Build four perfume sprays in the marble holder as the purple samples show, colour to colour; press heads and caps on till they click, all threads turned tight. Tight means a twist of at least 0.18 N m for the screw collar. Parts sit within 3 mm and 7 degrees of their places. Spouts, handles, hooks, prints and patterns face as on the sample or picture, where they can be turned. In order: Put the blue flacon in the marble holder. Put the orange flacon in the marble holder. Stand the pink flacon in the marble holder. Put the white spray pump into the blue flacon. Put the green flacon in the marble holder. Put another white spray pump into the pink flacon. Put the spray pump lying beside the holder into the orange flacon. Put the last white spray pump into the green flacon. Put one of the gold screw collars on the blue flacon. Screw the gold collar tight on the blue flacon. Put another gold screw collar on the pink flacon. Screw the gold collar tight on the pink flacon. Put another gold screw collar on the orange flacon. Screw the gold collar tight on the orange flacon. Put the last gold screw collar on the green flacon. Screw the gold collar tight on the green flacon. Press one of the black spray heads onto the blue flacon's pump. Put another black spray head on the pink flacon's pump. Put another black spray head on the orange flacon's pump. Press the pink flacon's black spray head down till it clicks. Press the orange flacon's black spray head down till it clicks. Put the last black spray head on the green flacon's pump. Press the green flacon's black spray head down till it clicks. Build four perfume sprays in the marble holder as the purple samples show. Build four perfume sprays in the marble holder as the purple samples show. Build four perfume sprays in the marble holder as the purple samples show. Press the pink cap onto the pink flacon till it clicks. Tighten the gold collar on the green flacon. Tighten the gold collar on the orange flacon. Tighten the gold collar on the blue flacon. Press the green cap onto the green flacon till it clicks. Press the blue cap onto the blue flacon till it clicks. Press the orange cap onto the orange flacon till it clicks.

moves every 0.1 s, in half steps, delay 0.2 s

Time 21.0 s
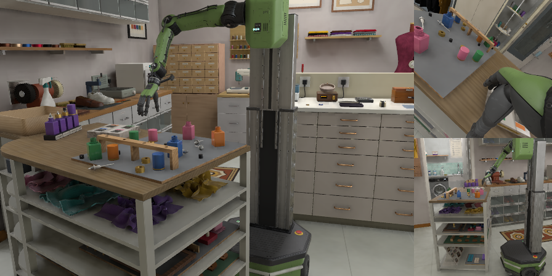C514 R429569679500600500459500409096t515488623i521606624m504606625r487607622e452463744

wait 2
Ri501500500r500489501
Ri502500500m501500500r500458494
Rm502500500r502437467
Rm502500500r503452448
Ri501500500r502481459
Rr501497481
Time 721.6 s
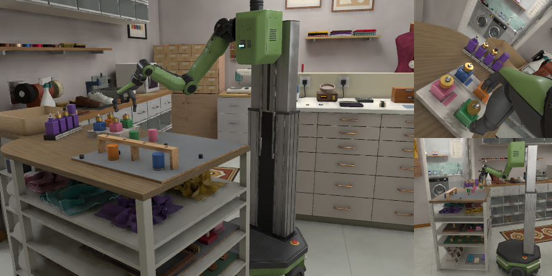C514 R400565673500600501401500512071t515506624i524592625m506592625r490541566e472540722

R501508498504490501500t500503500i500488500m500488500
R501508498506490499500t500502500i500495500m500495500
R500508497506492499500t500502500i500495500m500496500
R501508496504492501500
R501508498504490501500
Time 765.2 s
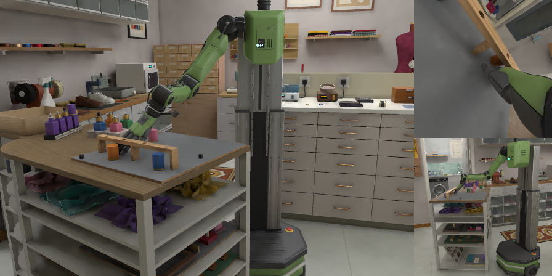C514 R434589585485590541430520431030t556604574i526644597m505653602r482645598e476537654

R499502512
R500500510502500501500
R499500509502500501500
R498500510
R499502512
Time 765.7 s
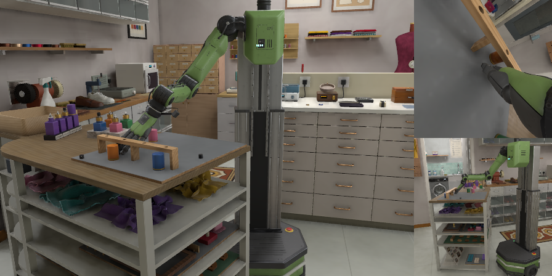C514 R434589588484590541429519432030t556604574i526644597m505653602r482645598e476537656

R499502512500500503500
R499500512
R499500512
R500500510502502501500
R499500509
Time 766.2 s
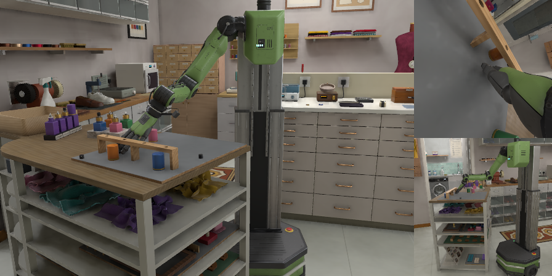C514 R434589591483589542429518432030t556604574i526644597m505653602r482645598e475538659

R499500509
R499502512500500503500
R498500513
R496500512
R499500509
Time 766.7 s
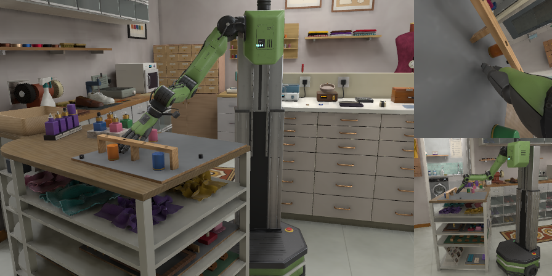C514 R433589593482589542428518433030t556604574i526644597m505653602r482645598e474538661

R500502510502500501500
R500500510
R500500507
hold
R500500500
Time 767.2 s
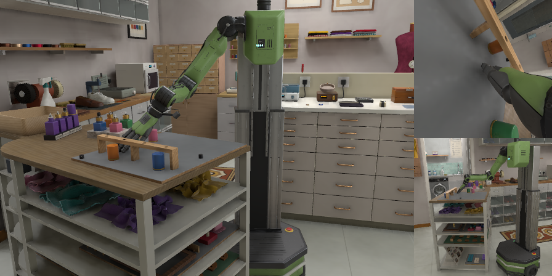C514 R433589596481588543428517433030t556604574i526644597m505653602r482645598e473538664

hold
hold
R501482496499502502500
R502462494
R501442491499504504500
R501436496501504506500
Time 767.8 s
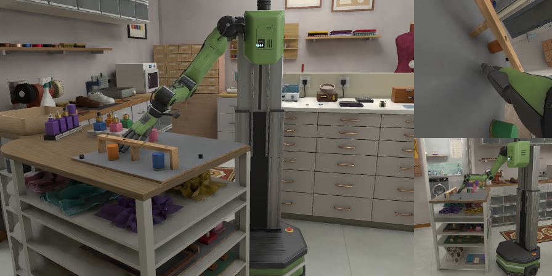C514 R433589596481588543427517433030t556604574i526644597m505653602r482645598e473538664

R501436498501506506500
R502444501
R502466501500504503500
R499486502
hold
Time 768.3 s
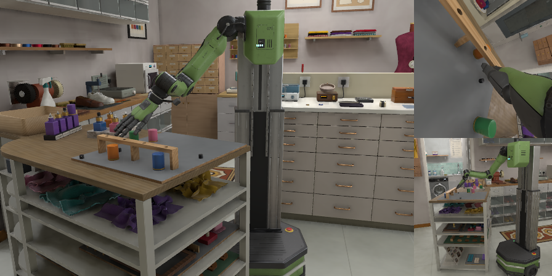C514 R433574595479588544425514436030t556604574i526644597m505653602r482645598e470535662

hold
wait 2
Rt503498501i500498502
Rt519481511i499490510m500494506r500491508
Rt521453530i499482517m501479516r502454523
Rt499425543i498469522m502466520r506411505
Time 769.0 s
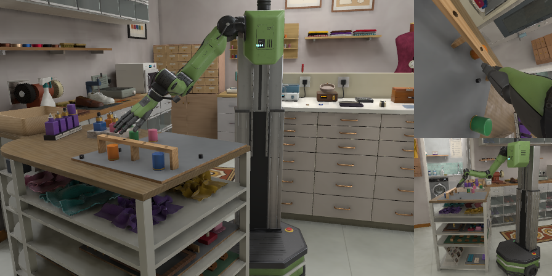C514 R433572595479587544424514437030t556603575i526643597m505653602r482645598e469534662

Rt455412538i498476515m502466515r507413464
Rt441430519i499482509m501475507r505449450
Rt457460502
Ri500496502
Rt493495498r500500494
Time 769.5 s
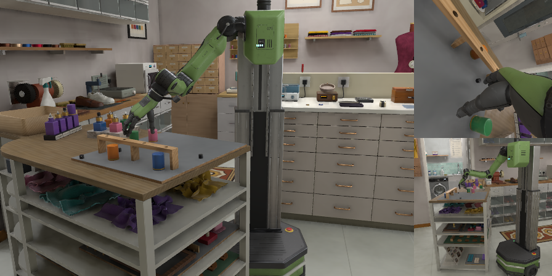C514 R433572595479587544424514437092t535504626i524610622m507611625r490541580e469534662

hold
hold
R494494501497506500500t500512501i500493501m500492500
R487488501494514501500t500517501i500488501m500488500
R477482501492524501500t500515501i500487500m500488500
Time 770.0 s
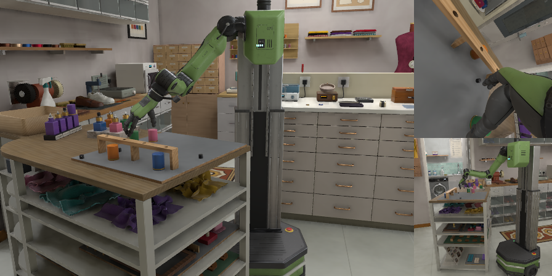C514 R433572595479587544424514437096t515488623i524606624m507606625r490540566e469534662

R471484504492530501500t500513500i500489500m500488500
R465486505489534502500t500514500i500488500m500488500
R465490508488534504500t500514500i500488500m500488500
R465494508486536502500t500512500i500488500m500488500
R464498509488536504500t500509500i500488500m500488500
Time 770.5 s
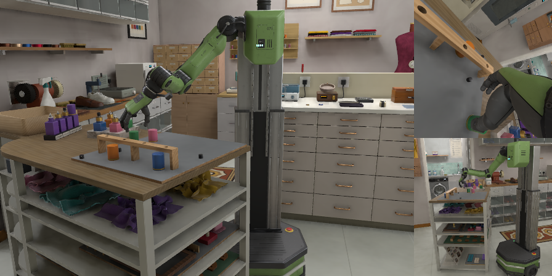C514 R427569595487590541412509453060t515512624i524586626m506587625r490540566e467531660

R463498511488536504500t500501500i500495500m500489500
R465498512487536505500t500502500i500494500m500495500
R466500513487536505500i500498500
R467500516487536505500t501511498i499493499m500496498r500501498
R467498516488536506500t500503499i500497499m500497499r500501500
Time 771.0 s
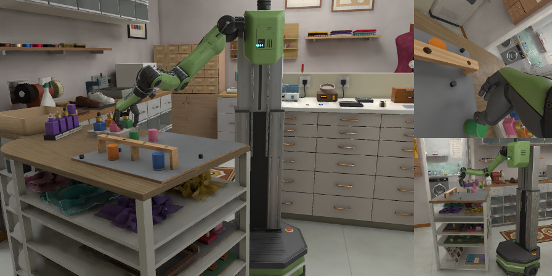C514 R419568597496594533402502482033t515523624i524571626m506570626r490540566e465528657

R466498518488534506500t501510497i499494498m500493498r500500498
R467498519488534506500t499496501i500502501m500501501r500500501
R469500520488536506500
R471500521488536506500r500500501
R470500523490536508500
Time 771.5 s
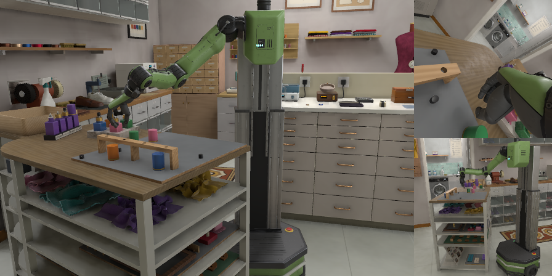C514 R410568601500597523401497514018t516532623i523565624m506565624r490540565e462524656

R470498523490534508500t500499500
R471500524490534508500
R475500522491532509500
R478500521491530509500
R482498519493526507500
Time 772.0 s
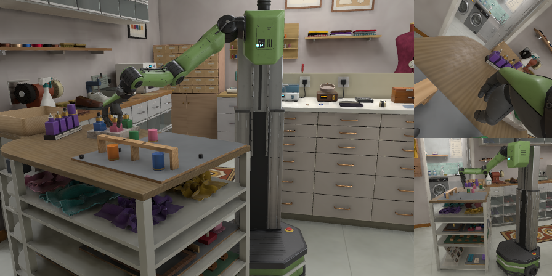C514 R402569606500599514411494544028t515526624i523568626m506568625r490541566e461521654

R486498517495520507500
R492498511498512503500
hold
R500500500
hold
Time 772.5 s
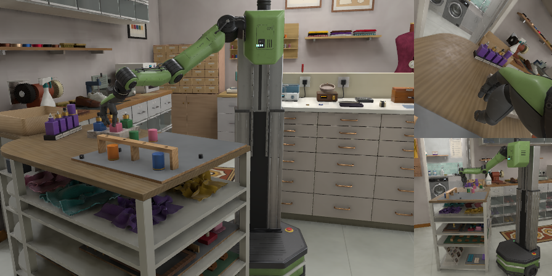C514 R398568610497600508422492562028t515526624i523568626m506568625r490541566e459519653

B500500501
B500500511
B500500529
R502500497 B500500547
R506498495 B500500553
B500500546
